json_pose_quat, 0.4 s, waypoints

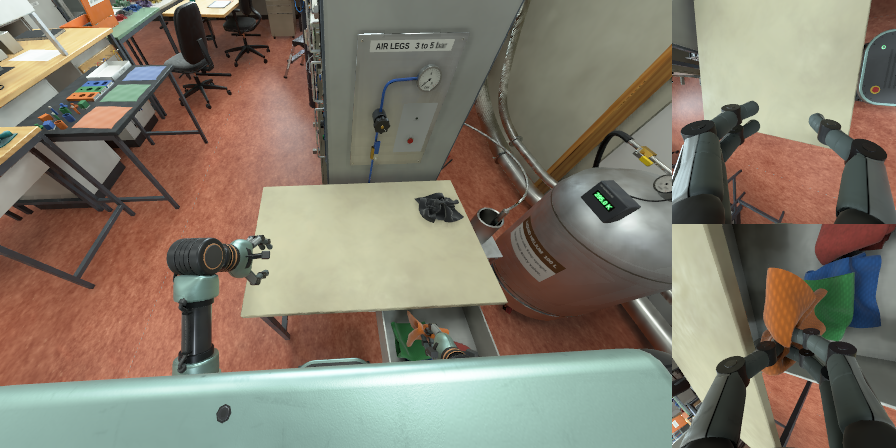R 237 -300 792, 51 -1 -86, -86 7 -50, 0, tips 0 -6 145, 12 9 146, -12 7 147. L 422 182 999, 40 -25 -88, -91 0 -41, 55, tips 0 37 145, 12 -35 147, -12 -35 146. Base. Head -3 55. Camera 123 -4 1588, 57 -3 -82, -5 -100 0
{"right": {"position": [0.237, -0.300, 0.792], "rotation": [0.188, -0.657, 0.707, -0.182], "gripper": 0.000, "thumb": [0.000, -0.006, 0.145], "index": [0.012, 0.009, 0.146], "middle": [-0.012, 0.007, 0.147]}, "left": {"position": [0.422, 0.182, 0.999], "rotation": [0.059, -0.666, 0.705, -0.234], "gripper": 0.055, "thumb": [0.000, 0.037, 0.145], "index": [0.012, -0.035, 0.147], "middle": [-0.012, -0.035, 0.146]}, "base": [0.000, 0.000, 0.000], "head": [-0.051, 0.960]}

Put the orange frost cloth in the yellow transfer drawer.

{"right": {"position": [0.236, -0.300, 0.779], "rotation": [0.194, -0.677, 0.683, -0.196], "thumb": [0.000, 0.019, 0.131], "index": [0.012, -0.009, 0.137], "middle": [-0.012, -0.014, 0.136]}, "left": {"index": [0.012, -0.036, 0.147]}, "head": [-0.053, 0.961]}
